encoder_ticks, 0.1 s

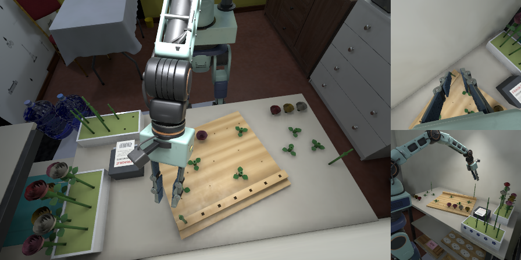R joints -1 53 -13 61 8 37 7, 803 -106 1070, 48 -14 -86, -28 -96 0, 30. Torso joints 451. Base. Camera 904 -18 1524, -53 -3 -85, 2 100 -5
2040,2652,1898,2738,2134,2474,2127,30,451,0,0,2048

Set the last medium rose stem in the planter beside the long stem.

2025,2717,1890,2646,2131,2492,2156,30,451,0,0,2048
